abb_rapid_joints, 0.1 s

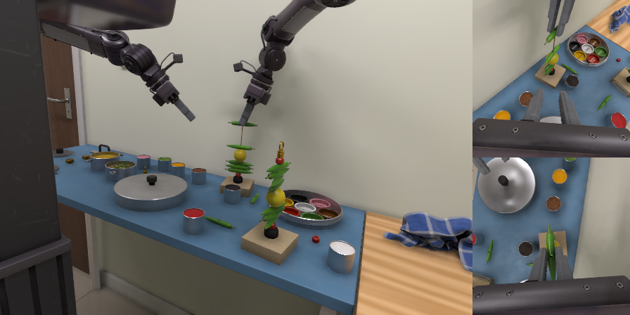R joints 80 19 -96 71 -68 11 30, 514 -9 1058, -14 31 -94, 92 39 0, 13. L joints 10 67 -53 133 -15 -36 59, 385 101 1068, 53 -45 -72, -65 -76 0, 25. Torso joints 945. Base. Camera -233 -510 1188, 79 55 -27, 59 -81 7
T_ROB_R: MoveAbsJ [79.6,18.7,-96.1,71.1,-68.1,11.2,29.5], vmax, fine, tool0;
T_ROB_R: g_MoveTo 12.9;
T_ROB_L: MoveAbsJ [9.6,67.1,-53.5,133.1,-15.2,-36.2,58.6], vmax, fine, tool0;
T_ROB_L: g_MoveTo 24.8;
Set_torso [945.2];
Set_base [0.0,0.0,0.0];

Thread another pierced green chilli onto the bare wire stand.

T_ROB_R: MoveAbsJ [79.1,18.6,-96.3,70.7,-67.7,11.0,29.3], vmax, fine, tool0;
T_ROB_R: g_MoveTo 10.5;
Set_base [0.1,0.0,0.0];
